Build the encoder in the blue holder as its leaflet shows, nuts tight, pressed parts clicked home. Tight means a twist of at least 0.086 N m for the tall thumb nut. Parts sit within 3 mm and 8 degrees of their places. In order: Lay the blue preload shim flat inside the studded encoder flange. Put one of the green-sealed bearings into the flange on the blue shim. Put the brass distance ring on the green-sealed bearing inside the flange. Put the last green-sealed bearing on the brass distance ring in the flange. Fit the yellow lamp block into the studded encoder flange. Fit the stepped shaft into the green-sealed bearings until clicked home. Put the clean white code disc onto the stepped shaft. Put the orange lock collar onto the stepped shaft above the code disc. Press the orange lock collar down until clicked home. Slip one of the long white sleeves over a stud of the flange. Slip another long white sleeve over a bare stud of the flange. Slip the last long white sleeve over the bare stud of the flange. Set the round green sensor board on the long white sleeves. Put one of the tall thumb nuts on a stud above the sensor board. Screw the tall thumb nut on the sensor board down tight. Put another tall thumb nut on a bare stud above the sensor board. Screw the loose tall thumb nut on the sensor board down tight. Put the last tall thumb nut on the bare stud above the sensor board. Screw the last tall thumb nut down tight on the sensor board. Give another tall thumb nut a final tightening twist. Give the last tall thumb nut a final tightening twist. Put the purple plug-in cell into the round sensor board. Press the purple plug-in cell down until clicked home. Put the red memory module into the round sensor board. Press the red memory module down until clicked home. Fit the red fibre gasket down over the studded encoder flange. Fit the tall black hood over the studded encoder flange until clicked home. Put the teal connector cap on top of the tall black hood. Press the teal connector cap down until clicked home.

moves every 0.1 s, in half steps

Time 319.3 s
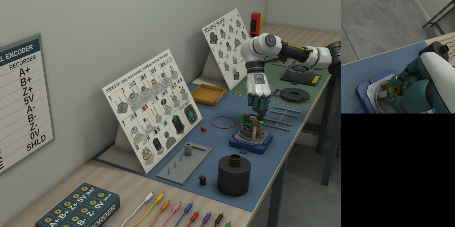C527 R576671581500600500505500400003t514534624i516561625m506543572r490540564l479539558e649633613

R504496500503580501500t502514495m500500497r500500497l501501497
R504496500500594500500t503515495i502486496m500500497r500500497
R504496500498602501500t503515495i502485495m500500497r500500497l500500498
R503496498501604502500m500500497r500500497l500500498
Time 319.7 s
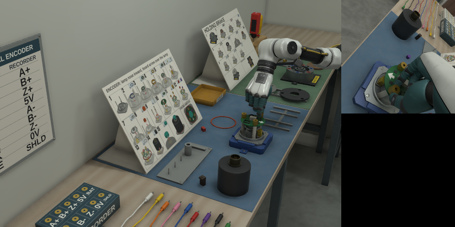C527 R576671581501600500453501412002t514535624i515561625m506543569r490540561l479540555e663637623

R503496498501604502500m500500497l500500498
R502496496501606502500m500500497r500501497l500501498
R502496496501608502500
R501496497501608502500t504515495m500501497l500501499
